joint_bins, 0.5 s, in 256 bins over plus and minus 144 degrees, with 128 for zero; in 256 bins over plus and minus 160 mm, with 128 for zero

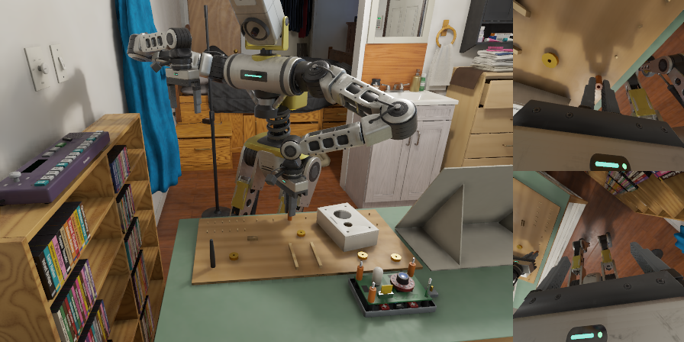R joints 110 41 -85 123 -68 96 -96, 320 -118 327, 0 0 -100, 0 -100 0, 110. L joints 49 74 -88 135 -126 73 43, 251 260 41, 0 0 -100, -40 -92 0, 12. Torso joints 420. Base. Camera 1013 748 569, -71 -58 -40, -63 78 0

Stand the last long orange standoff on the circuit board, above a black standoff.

128 128 128 128 128 128 128 255 132 137 132 130 137 129 119 19 128 128 128 128
